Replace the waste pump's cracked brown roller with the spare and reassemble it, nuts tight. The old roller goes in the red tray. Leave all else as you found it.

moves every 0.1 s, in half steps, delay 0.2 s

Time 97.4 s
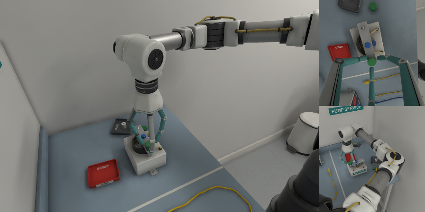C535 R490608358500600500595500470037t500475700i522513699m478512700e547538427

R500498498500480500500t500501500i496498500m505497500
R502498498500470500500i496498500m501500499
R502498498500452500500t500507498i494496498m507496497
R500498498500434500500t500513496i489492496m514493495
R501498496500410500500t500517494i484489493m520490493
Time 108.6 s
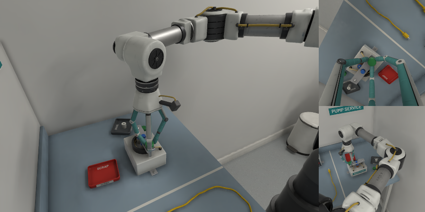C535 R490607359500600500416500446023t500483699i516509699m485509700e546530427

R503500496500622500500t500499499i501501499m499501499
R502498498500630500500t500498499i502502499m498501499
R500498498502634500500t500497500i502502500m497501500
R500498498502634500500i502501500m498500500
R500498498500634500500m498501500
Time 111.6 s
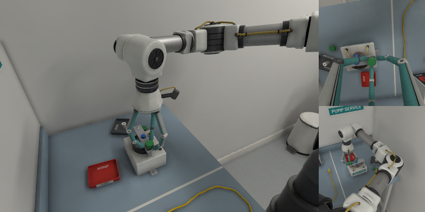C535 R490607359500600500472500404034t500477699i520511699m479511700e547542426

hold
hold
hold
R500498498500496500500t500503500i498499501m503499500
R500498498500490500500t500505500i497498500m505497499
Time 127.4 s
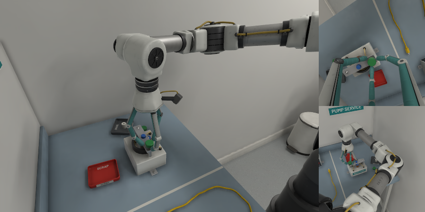C535 R490607359500600500447500415034t500477699i520512699m480511700e547542426

R503498496500488500500t500504500i496497500m505497499
R500498498500476500500m505498500
R500498498500460500500t500504500i496498500m504498500
R500498498502436500500t500504500i499500500m499501500
R503498496502410500500t500502499i495497498m504498498
R503498496500386500500t500506498i489492496m512494496
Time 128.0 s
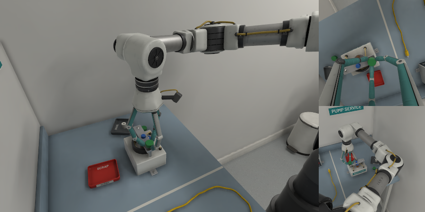C535 R490607359500600500457500410026t500480699i517510700m483509700e547542426

R501498496500372500500t500508497i487491495m513493496
R500498498500364500500i490492496m512495496
R500498498500362500500i490492496m512496496
R500498498500360500500i489491496
R500498498500360500500m513495496
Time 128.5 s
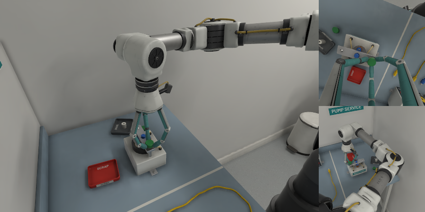C535 R490607358500600500535500406023t500482699i515509699m484508699e547539427

R500498498502360500500t500509497i488491495
R501498496502360500500m513494496
R501498496500360500500i487490495
R503498496500360500500m514493496
R502498498500360500500t500509497m514493495
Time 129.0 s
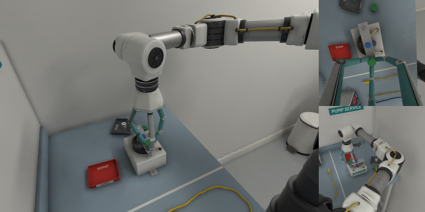C535 R490607359500600500598500481023t500482698i515509699m485508699e546536427

R503498496500360500500t500510497i486489494
R501498496500360500500
R501498496500360500500m515493495
R501498496500360500500t500511497i485489494
R501498496500360500500
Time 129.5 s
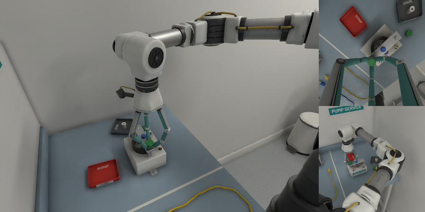C535 R490607359500600500568500574022t500482698i515508699m485508699e546534427

R501496496500360500500
R501496496500358500500i484488493m516492494
R503496496500358500500
R503494496500360500500
R503494496500360500500
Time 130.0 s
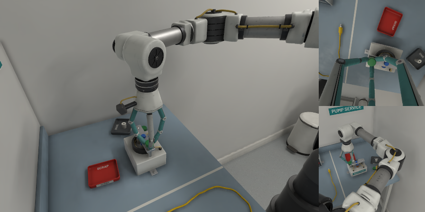C535 R490607359500600500472500596022t500482698i515509699m485508699e546532427

R503492496500360500500
R503492496500360500500
R503492496500362500500
R502492498500378500500
R500498498500400498500
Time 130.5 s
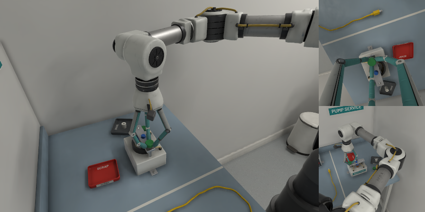C535 R490606358500600500403500526022t500482698i515508699m485509699e546531427

R500500498500436498500
hold
Rt500512496i483490493m514491494
hold
R500498498
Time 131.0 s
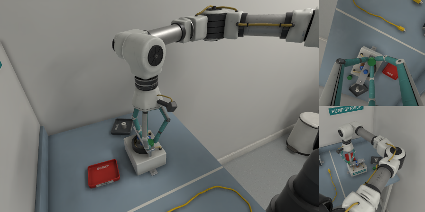C535 R490606358500600500408500462022t500482698i516507699m486509699e546530427

hold
R503490496
R508474497
R527466494502510502500
R554472492502522502500
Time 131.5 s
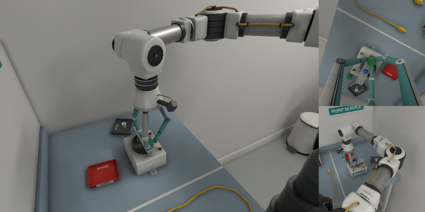C535 R490606358500600500408500461022t500482698i515508699m485508699e546530427

R579488487500536500500
R591506487500544500500
R591524485500548498500
R585542486500550498500
R575560487500550498500
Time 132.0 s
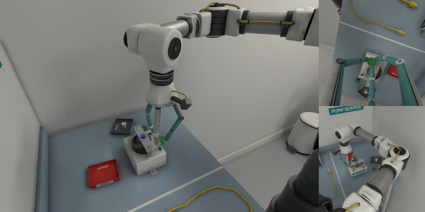C535 R501602357499600500403499477022t500482698i515508699m485508699e549528432

R562574491500550500500
R548584493500550500500
R533590493500550500500
R521590495500544500500
R513584496500534500500
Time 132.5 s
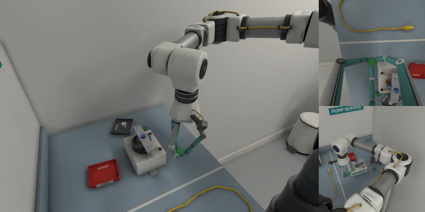C535 R516615355500600500401500514022t500482698i515508699m485508699e552536435

R507568497500520500500
R503550496t501511497m514490495
R500530498
R500516498
hold
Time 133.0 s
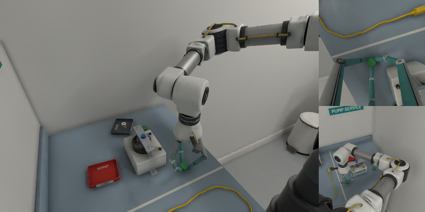C535 R519631355500600500407500536022t500482698i515508699m485508699e554545435

hold
Rt501509497i488492495m511494496
Rt500503499i496497499m504498499
Rt500499500i501500500m499500500
Rt500499500i501501500m499501500
Rt500498500i501501500m498501500
Rt500498500i502501500m498501500
Rt500494500i506503500m495503500
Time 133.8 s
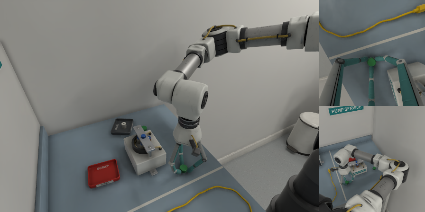C535 R519633355500600500407500536026t500480699i516509699m483508699e554546434

Rt500489500i511506500m490507500
Rt500488500i512507500m489508500
hold
Rt500496501
Rt500499501
R503494496
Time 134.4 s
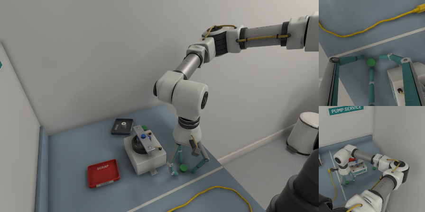C535 R519634355500600500407500536055t500466699i529516699m471517699e554546435

R503480496500502500500
R501464496500504500500
R500450498500516500500
R500446498500528500500
R498448500500540500500
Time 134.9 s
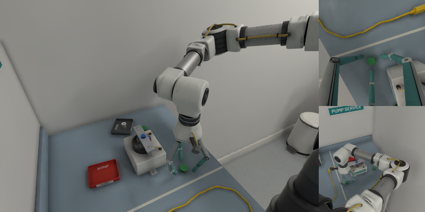C535 R519630354500600500407500537057t500465700i530517699m470517699e554545435

R496454501500546500500
R494460501500548500500
R492462501502548500500
R490464503502548500500
R488464502500548500500
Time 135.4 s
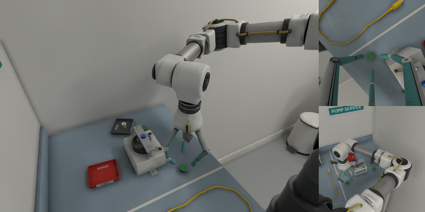C535 R518620355500600500422500563057t500465700i531517699m470517699e553541436

R485466504500548500500
R485466506500548500500
R483470508500548500500
R481470507500548500500
R478472509500546500500
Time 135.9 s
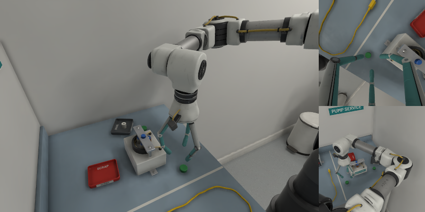C535 R515613357500600500449500586057t500465700i531517699m470517699e553539436

R477474509500546500500
R477476509500546500500
R474478510502548500500
R472480512502548500500
R472482512502548502500
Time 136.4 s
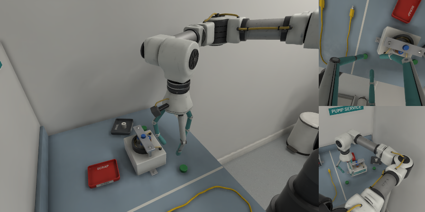C535 R510608359500600500481500598057t500465700i531517699m470517699e553537436

R472484512500548502500
R472486512500548502500
R470488514500548500500
R470488514500548500500
R470490512500546500500
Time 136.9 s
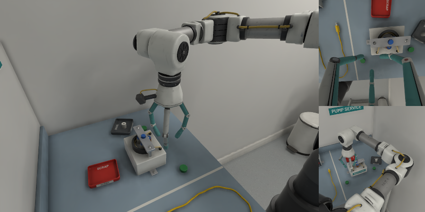C535 R503605362500600500517500599057t500465700i531517699m470517699e552535436

R470492512500546500500
R468494514500548500500
R468494514502548500500
R468496514502548502500
R468496514502546502500
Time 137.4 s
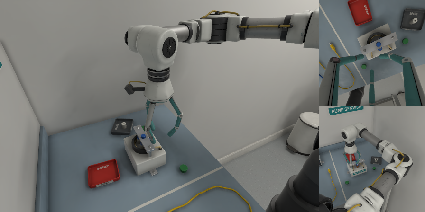C535 R497603366500600500550500587057t500465700i531517699m470517699e552535435

R470498512500548502500
R468498514500548500500
R468504514500548500500
R468510514500546500500
R476526511500538500500
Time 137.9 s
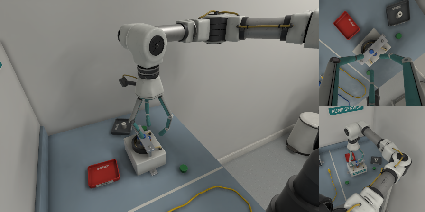C535 R490603369500600500577500564057t500465700i531517699m470517699e551535434

R485538506500528502500
R496540501
R500532498
R500520498502502500500
hold
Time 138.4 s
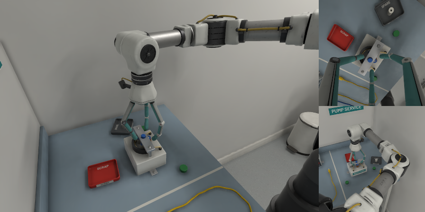C535 R485609371500600500589500545057t500465700i531517699m470517699e550538432

hold
hold
hold
Rt500506500i496498501m504498501
Rt500512500i491495501m509495501
Rt500512500i490495500m510494500
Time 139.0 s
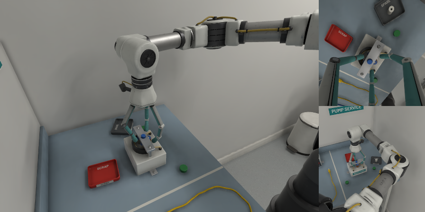C535 R485611372500600501590500545057t500465700i530517699m470517699e550539432

Rt500504499i495498499m505497499
Rt500506497i494496497m506496497
Rt500508497i494494497m507494497
Rt500510498i493493498m508493498
R503496496m505494499
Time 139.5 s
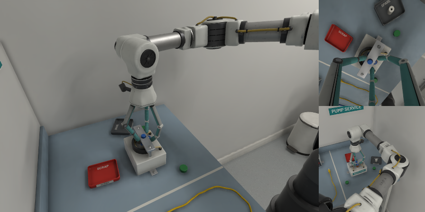C535 R485611371500600501589500545037t500474699i520513698m480513698e550539432

R503488496t500509498i496493499m504494499
R503474496m503493499
R503456505
R508442515
R516446541i498493499m502493498
R528462571
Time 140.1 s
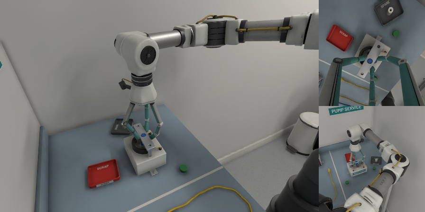C535 R486608372500600501589500545035t500474699i519512699m481512699e550537432

R536486598
R542504613498500500500
R544522617
R544538614i499492499m501493499
R540558603
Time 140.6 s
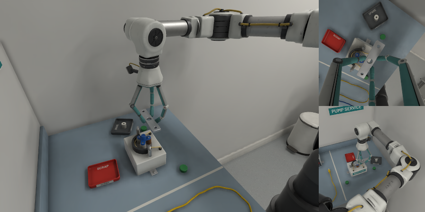C535 R491602387500600500590500545035t500474699i520512699m481512699e559534444

R533578590
R526596568
R519604547
R512600526
R506582511
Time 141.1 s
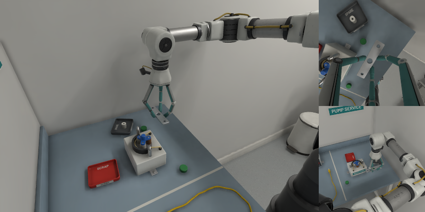C535 R499615409500600499589500545036t500473699i520511699m481512699e574540456

R502560502
R500540498
R503526496
hold
hold
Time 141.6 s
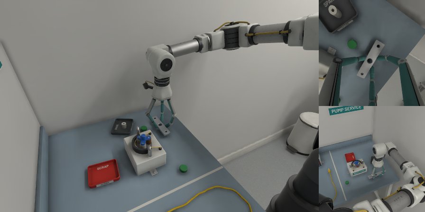C535 R500632412500600500589500545036t500473699i520511699m481512699e577547456

hold
hold
Rt500505499i499497499m500496500
Rt500501500i500500501m500500501
Rt500499500i501500500m499500500
Rt500498500i502500500m498501500
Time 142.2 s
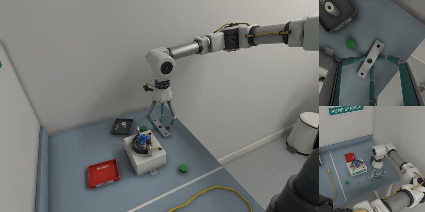C535 R501634412500600500589500545036t500473699i520512699m481512699e577548456

Rt500498500i503501500
Rt500498500i503501500m497501500
Rt500493500i508505500m492504500
Rt500495500m492504500
Ri506504500m493503500
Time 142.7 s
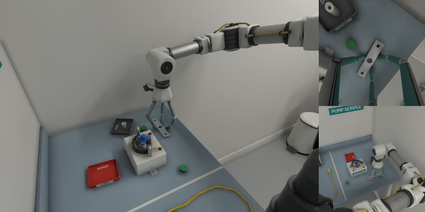C535 R501634412500600500589500545043t500469700i523513699m478514699e577548456

hold
R500490498
R500476498
R501452496
R499428494
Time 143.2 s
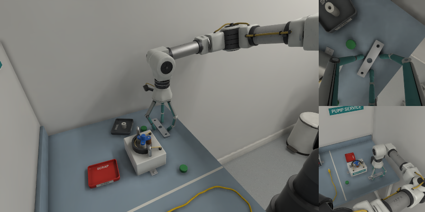C535 R501633412500600500589500545058t500465700i530518699m470517699e577548456

R496406483
R490392470
R483390449
R476398430
R470414413
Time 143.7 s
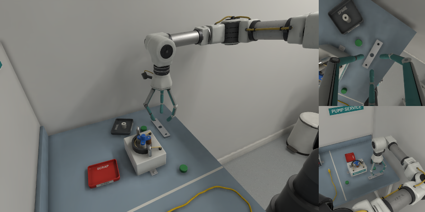C535 R500619411499600500590501545058t500465700i530518699m470517699e576542457

R462432398
R460450387
R456466383
R458480385
R461492391
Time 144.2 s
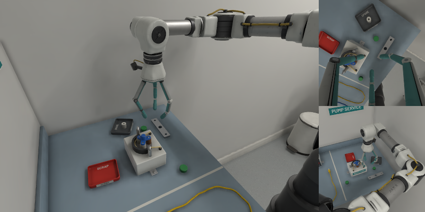C535 R492601391500600500589500545058t500465700i531518699m470517699e562535448

R468504411
R479514436
R489516464
R496512483
hold
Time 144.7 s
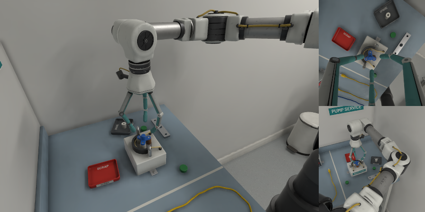C535 R484601371500600500589500545058t500465700i531518699m470517699e550534432

hold
hold
R500508498t500503500i498499500m502499500
R500520498t500508500i493496500m507496500
R500532498t500512500i490494500m510495500
R500534498t500511500i490494500m510495500
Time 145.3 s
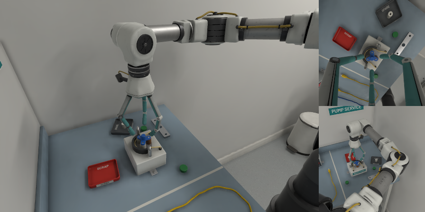C535 R484603370500600500589500545057t500465700i530518699m470517699e549535431

R502530498t500503499i497498499m503498499
R502522498t500507498i491495498m509495498
R502514498t500502500i498499500m502499500
Rt500503500i497498500m503498500
Rt500498501i502501501m498501501
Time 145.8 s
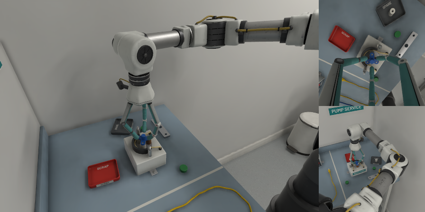C535 R484609371500600500589500545031t500478699i519511698m481511698e549538431

hold
Rm499501501
hold
Rt500505500i496498500m504498500
Rt500510500i491495500m509495500
Rt500503499i497498499m504497499
Rt500506498i491495497m509494497
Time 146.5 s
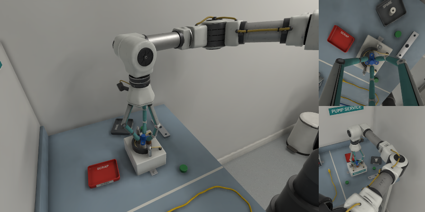C535 R484610371500600500589500545026t500481699i517510699m483510699e550539431

Rt500502500i498499500m502499500
Rt500507499i493496499m507496498
Rt500508498i491495497m510495497
Ri490494496m510494496
hold
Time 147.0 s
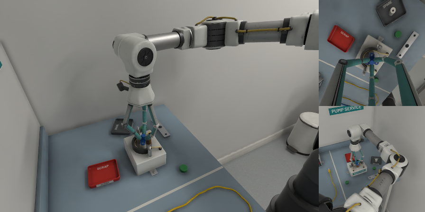C535 R484610371500600500589500545013t500487699i511506699m489507699e549539431

hold
R500490498
R502476498
R517466507
R544468518
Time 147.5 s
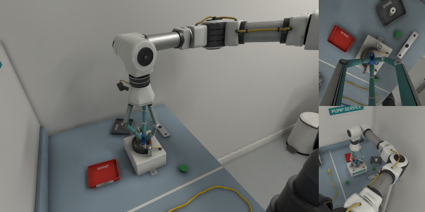C535 R484610371500600500589500545012t500488699i510506699m490506699e549539431

R572482533
R596500546
R604528549
R600556547
R581580538
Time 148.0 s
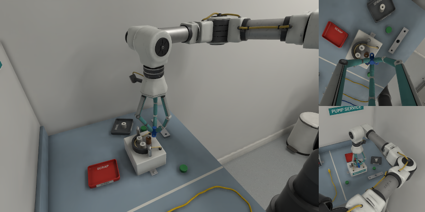C535 R496606377499600500589501545012t500488699i510506699m490506699e556537440

R559598527
R536596513
R518584505
R506562499
R502542498
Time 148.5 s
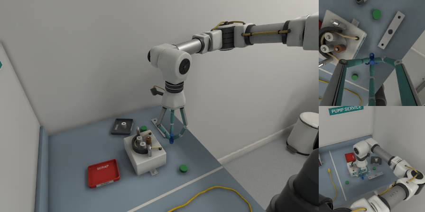C535 R510624384500600500589500545012t500488699i510506699m490506699e568546450

R502526498
R500512498
hold
hold
hold
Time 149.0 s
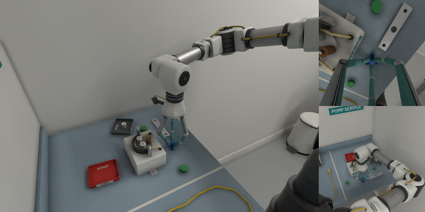C535 R510632384500600500589500545012t500488699i510506699m490506699e569550450

Rt500505498i493496497m507496497
Rt500502499i498499499m502499499
Rt500499500i501500500m499500500
Rt500499500i501501500m499501500
Rt500498500i502501500m498501500
Rt500498500i502501500m498501500
Rt500494500i505503500m495503500
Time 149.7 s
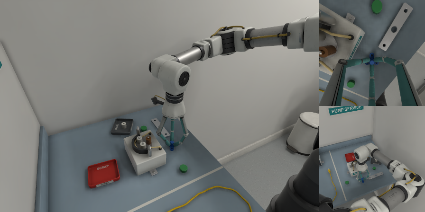C535 R510632384500600500589500545015t500486699i512507699m488507699e569550450

hold
Ri504502500m496502500
hold
R502494498
R502480498
R500462498500504500500
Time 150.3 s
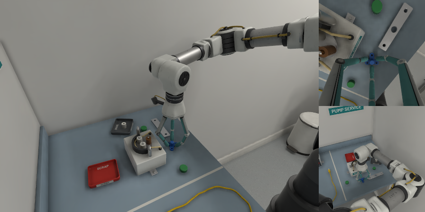C535 R510632384500600500589500545028t500480699i518510699m482510699e569550450

R499444496500516500500
R497434495502530500500
R493430493502540500500
R489434490500546500500
R482438487500550500500
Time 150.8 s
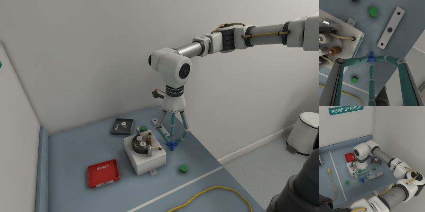C535 R510624384500600500593500538029t500480699i518510699m482510699e569547450

R474444482500550500500
R465450477500550500500
R457456474500550500500
R451466473500550500500
R448476470500550500500
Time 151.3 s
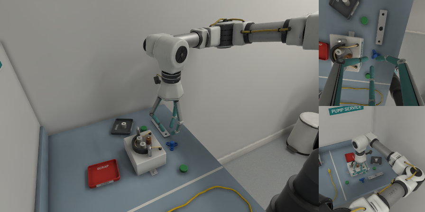C535 R507613382500600500600500507029t500480699i518510699m482510699e565543448

R446484468500548500500
R446492468500548500500
R448504470502548500500
R451516473502548500500
R466528481502536502500
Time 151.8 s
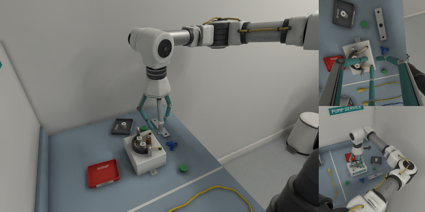C535 R495607376500600500595500467029t500480699i518510699m482510699e556541439

R484538488500524502500
R497538495
R502534498
R502520498
hold
